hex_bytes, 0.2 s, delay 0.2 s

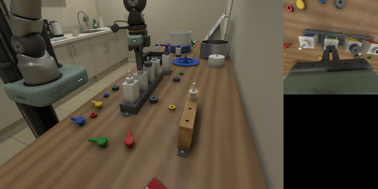R -20 190 574, 0 100 0, 21 0 98, 8. Base. Camera 330, -3 49 87, 100 7 0

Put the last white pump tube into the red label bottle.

8008007E7800800800C75800800800
